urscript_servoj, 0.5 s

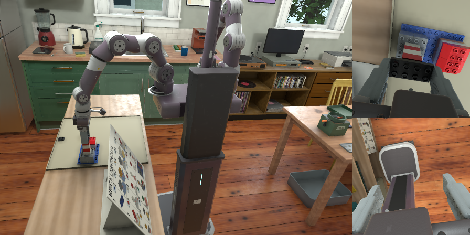R joints -4 -2 15 133 0 33 4, 303 -173 303, 0 0 -100, 0 -100 0, 94. L joints 106 28 45 77 0 29 -22, -50 577 144, 0 2 -100, 100 -9 0, 63. Torso joints 866. Base. Camera -1125 496 866, 82 -28 -50, -28 -96 8
servoj([-0.0667, -0.0293, 0.2691, 2.3227, 0.0006, 0.5804, 0.0662]) # right
rq_move(0) # right
servoj([1.8485, 0.4803, 0.7859, 1.3513, 0.0052, 0.5095, -0.3766]) # left
rq_move(84) # left
set_torso([0.866])
set_base([0.000, 0.000, 0.0000])

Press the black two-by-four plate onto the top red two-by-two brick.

servoj([-0.0663, -0.0299, 0.2680, 2.3221, 0.0007, 0.5827, 0.0658]) # right
servoj([1.8458, 0.4681, 0.7805, 1.3597, -0.0003, 0.5264, -0.3682]) # left
rq_move(111) # left
set_base([0.000, 0.000, -0.0004])
